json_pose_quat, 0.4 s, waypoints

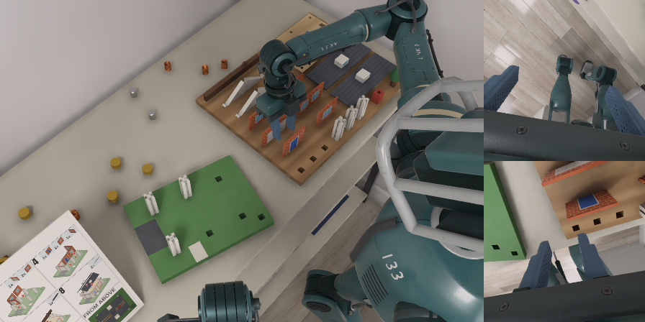R 326 -344 146, -15 14 -98, -64 -77 -1, 34. L 349 187 261, 0 0 -100, 0 -100 0, 110. Base. Camera 295 368 1114, 10 -53 -84, -98 -18 0
{"right": {"position": [0.326, -0.344, 0.146], "rotation": [0.039, -0.935, 0.338, 0.094], "gripper": 0.034}, "left": {"position": [0.349, 0.187, 0.261], "rotation": [0.000, 1.000, 0.000, 0.000], "gripper": 0.110}, "base": [0.000, 0.000, 0.000]}

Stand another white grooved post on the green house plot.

{"right": {"position": [0.190, -0.437, 0.127], "rotation": [0.030, -0.951, 0.290, 0.101]}}
